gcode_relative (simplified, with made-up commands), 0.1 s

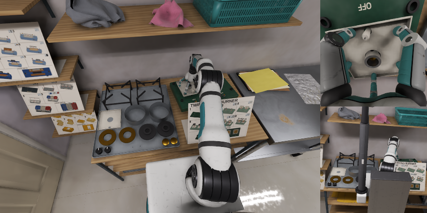R 767 -169 98, 0 0 -100, 81 59 0, 136, tips 0 -75 146, 75 -25 147, 44 63 147, -44 62 147, -72 -22 147. Base. Camera 18 175 896, 59 -8 -81, -14 -99 0

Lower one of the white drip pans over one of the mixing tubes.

G91 G1 X0.2 Y-0.1 Z-2.8 A0.0 B0.0 C0.0 S157.8
M100 (little) 0.8 -1.2 0.7
